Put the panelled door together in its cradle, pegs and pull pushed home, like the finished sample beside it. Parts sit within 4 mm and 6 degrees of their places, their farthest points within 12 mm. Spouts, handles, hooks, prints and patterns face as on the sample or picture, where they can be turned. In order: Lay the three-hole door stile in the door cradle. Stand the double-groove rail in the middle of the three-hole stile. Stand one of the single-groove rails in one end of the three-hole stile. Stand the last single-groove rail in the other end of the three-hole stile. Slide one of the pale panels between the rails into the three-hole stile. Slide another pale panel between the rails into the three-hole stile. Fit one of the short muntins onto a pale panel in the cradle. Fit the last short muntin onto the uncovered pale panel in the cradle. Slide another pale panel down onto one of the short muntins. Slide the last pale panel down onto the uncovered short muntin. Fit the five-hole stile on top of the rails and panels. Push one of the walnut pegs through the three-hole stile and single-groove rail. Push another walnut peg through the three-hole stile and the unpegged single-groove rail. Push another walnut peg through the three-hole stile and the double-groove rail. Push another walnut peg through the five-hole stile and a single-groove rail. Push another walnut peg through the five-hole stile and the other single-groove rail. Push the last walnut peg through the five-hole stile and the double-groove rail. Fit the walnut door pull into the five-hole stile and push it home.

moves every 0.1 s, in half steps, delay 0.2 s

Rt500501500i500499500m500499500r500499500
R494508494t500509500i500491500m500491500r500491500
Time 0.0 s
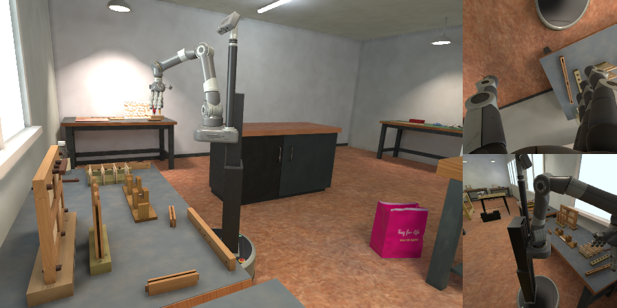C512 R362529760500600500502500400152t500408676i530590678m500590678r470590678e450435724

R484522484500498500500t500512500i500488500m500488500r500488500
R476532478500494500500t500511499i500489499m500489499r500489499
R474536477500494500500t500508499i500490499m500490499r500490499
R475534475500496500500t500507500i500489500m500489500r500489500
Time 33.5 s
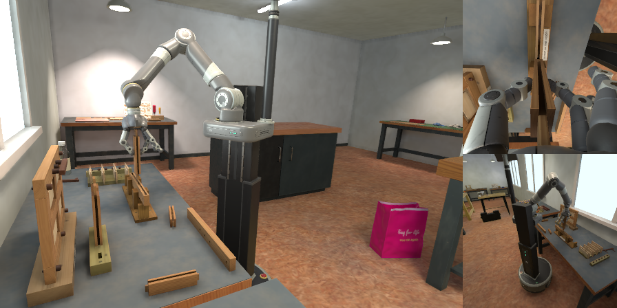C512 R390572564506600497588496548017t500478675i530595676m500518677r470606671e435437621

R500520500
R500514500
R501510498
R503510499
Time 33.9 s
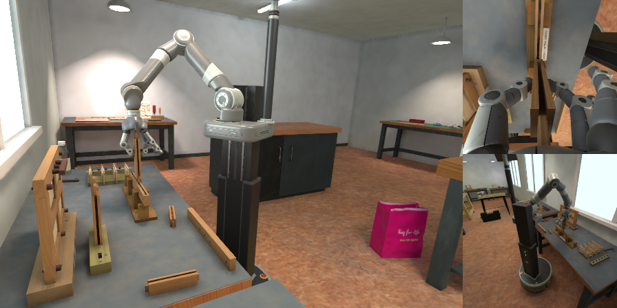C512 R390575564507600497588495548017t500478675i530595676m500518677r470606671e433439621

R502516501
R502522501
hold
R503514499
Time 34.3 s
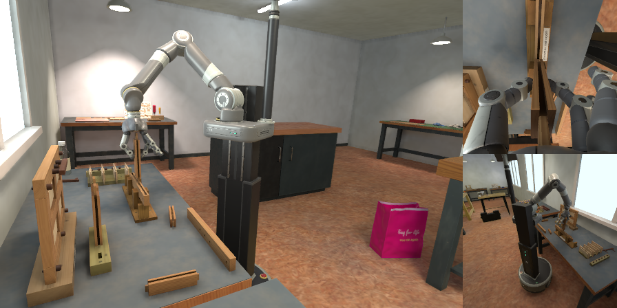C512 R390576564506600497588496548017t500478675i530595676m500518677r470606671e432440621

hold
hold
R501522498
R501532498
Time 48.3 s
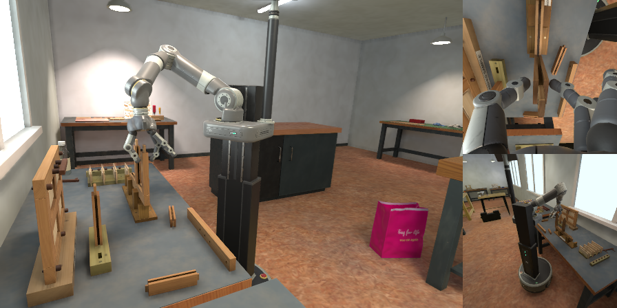C512 R413566523507600497587495548035t500470675i530617664m500528678r470618663e415458615

R500434500e525470509
R500446500i500502498r500505496e519476506
R500462500r500505496e511486504
R498482499
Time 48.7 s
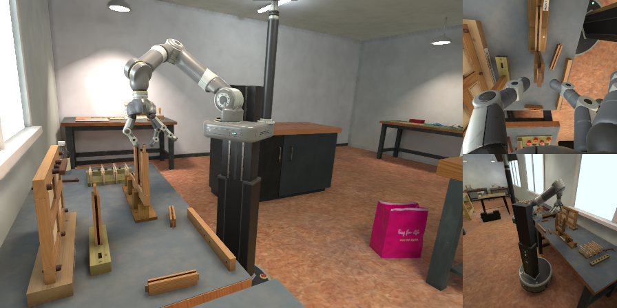C512 R412551523507600497587496548036t500469675i530624658m500529678r470619662e421451617

hold
hold
R502500501
hold
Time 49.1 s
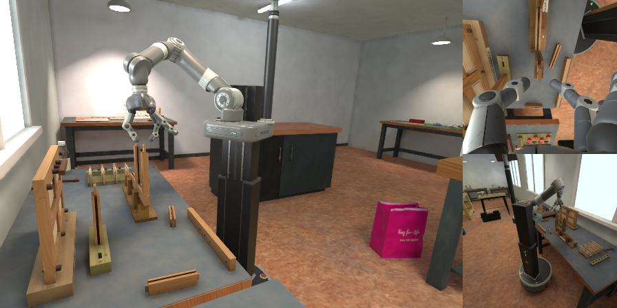C512 R412547523507600497587495548036t500469675i530625657m500529678r470624657e423449618

R500500500 B501500494
B503500483
B506500470
R497500501 B508500459
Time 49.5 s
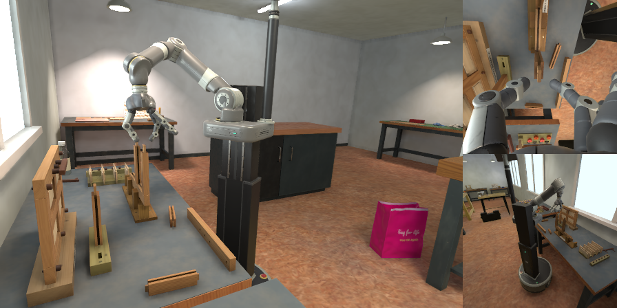C512 R411547524507600497588495547036t500469675i530625657m500529678r470624657e423449618

B510500449
R499500502 B511499441
B513499434
B514499430
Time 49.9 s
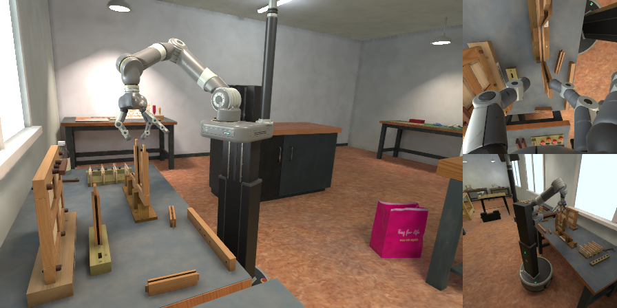C512 R399547534507600496594495535036t500469675i530625657m500529678r470624657e423449625

B514499426
R500500500 B514499424
B514499426
B514499429
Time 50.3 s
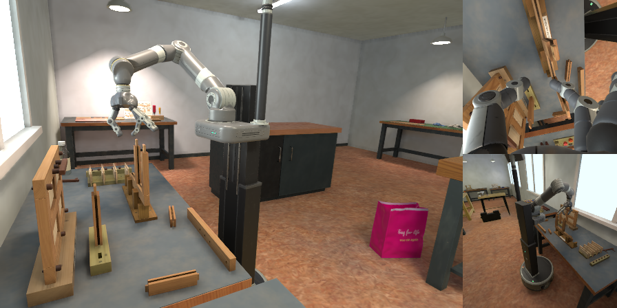C512 R381547554506600495599495513036t500469675i530625657m500529678r470624657e426449637

R500500500 B513499434
B512499440
B510499448
B508499459
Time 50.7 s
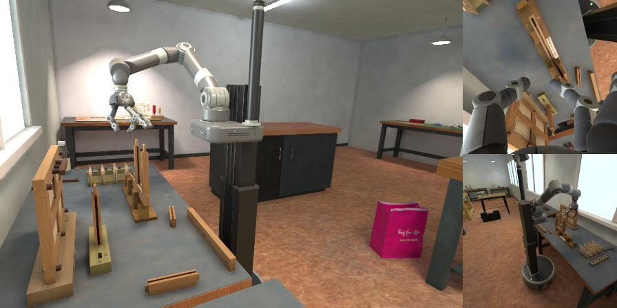C512 R369547577505600494600495492036t500469675i530625657m500529678r470624657e431449649

R501500498 B506500470
B503500481
R502500496502500501500 B501500491
B495500491
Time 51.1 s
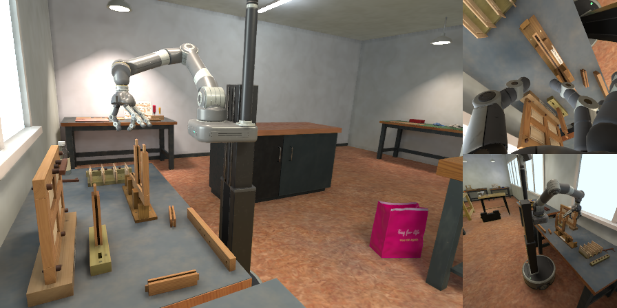C512 R365547590504600493598495480036t500469675i530625657m500529678r470624657e435449655

B487500479
R503498504 B478500462
B471501447
B466502437
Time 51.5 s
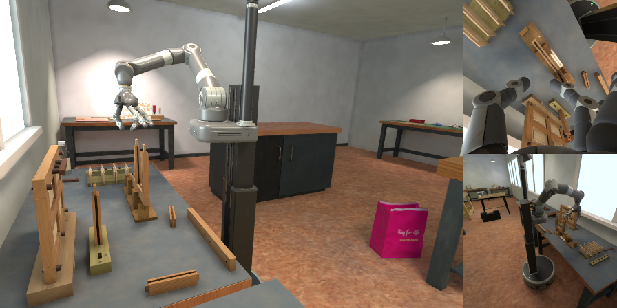C512 R368547597503600494597495475036t500469675i530625657m500529678r470624657e439448658

B463502433
B462502433
B463502434
R500500500 B467502441
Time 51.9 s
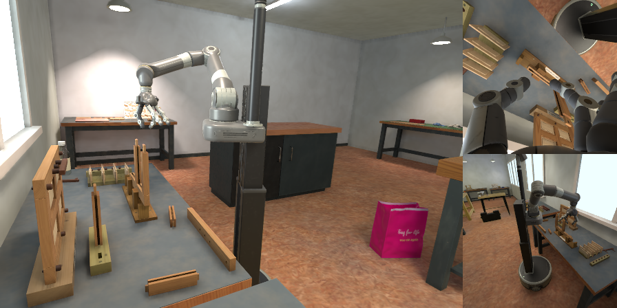C512 R386547625502600493590495457036t500469675i530625657m500529678r470624657e466448669

B472501452
B480501466
R497500496 B489500480
hold
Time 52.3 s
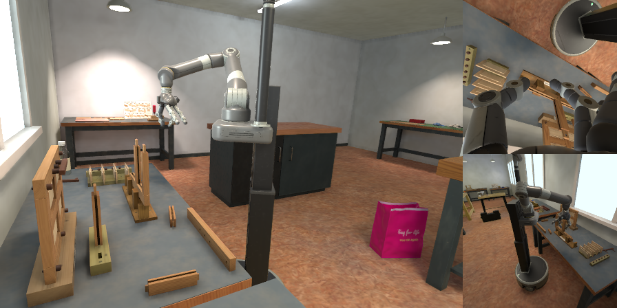C512 R407547646500600493582496442036t500469675i530625657m500529678r470624657e494448676

R495502497
hold
hold
hold
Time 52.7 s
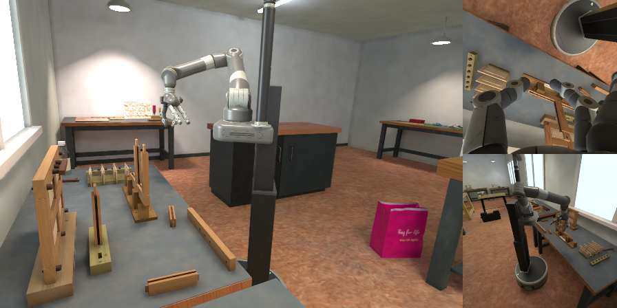C512 R409547647500600493580495440036t500469675i530625657m500529678r470624657e500448677

hold
hold
R500502500
R500514500e500514500
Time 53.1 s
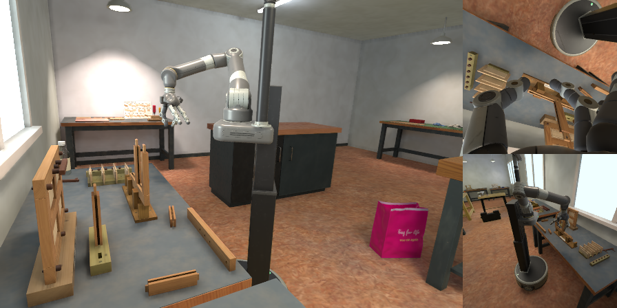C512 R409547647500600493580496441036t500469675i530625657m500529678r470624657e500448677

R500530500e500530500
R500542500e500540500
R500550500e499544502
R501548498e499544502
